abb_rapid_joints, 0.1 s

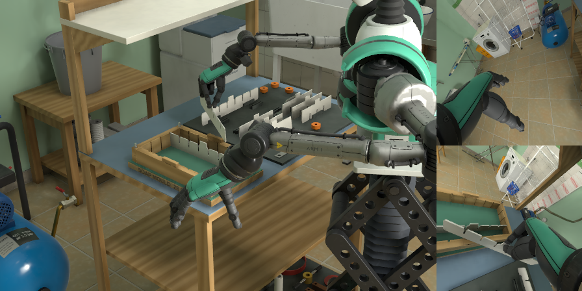R joints 19 59 -20 101 63 -55 -2, 514 -324 962, 6 3 -100, 93 36 6, 0, tips 15 39 124, 17 52 126, 7 45 65, -10 42 58, -22 41 52. L joints 88 119 -90 129 82 -50 13, 336 449 1069, 0 0 -100, -100 0 0, 96, tips 15 12 123, 21 -106 124, 4 -106 125, -13 -107 122, -28 -104 102. Torso joints 352. Base. Camera 46 1548 1833, 21 -86 -47, -98 -22 -3
T_ROB_R: MoveAbsJ [19.2,59.3,-20.0,101.1,62.7,-54.8,-2.0], vmax, fine, tool0;
T_ROB_R: g_MoveTo 0.0;
T_ROB_R: Set_thumb [14.8,38.5,124.4];
T_ROB_R: Set_index [16.5,51.9,125.7];
T_ROB_R: Set_middle [6.7,44.9,64.8];
T_ROB_R: Set_ring [-9.6,41.6,57.9];
T_ROB_R: Set_little [-21.7,41.4,52.1];
T_ROB_L: MoveAbsJ [88.2,119.2,-89.7,128.9,81.9,-50.1,12.8], vmax, fine, tool0;
T_ROB_L: g_MoveTo 96.0;
T_ROB_L: Set_thumb [15.1,12.0,123.1];
T_ROB_L: Set_index [21.1,-105.7,124.2];
T_ROB_L: Set_middle [4.0,-106.2,125.3];
T_ROB_L: Set_ring [-12.5,-106.9,121.5];
T_ROB_L: Set_little [-28.1,-104.4,102.2];
Set_torso [352.4];
Set_base [0.0,0.0,0.0];

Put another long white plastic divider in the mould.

T_ROB_R: MoveAbsJ [24.5,54.5,-23.8,99.3,66.3,-56.9,-11.0], vmax, fine, tool0;
T_ROB_R: Set_thumb [15.5,46.5,122.1];
T_ROB_R: Set_index [17.6,44.8,123.6];
T_ROB_R: Set_ring [-9.7,41.3,58.2];
T_ROB_R: Set_little [-21.3,41.0,52.3];
T_ROB_L: MoveAbsJ [88.2,119.2,-89.7,128.9,82.0,-50.0,12.7], vmax, fine, tool0;
Set_base [0.1,0.0,0.0];
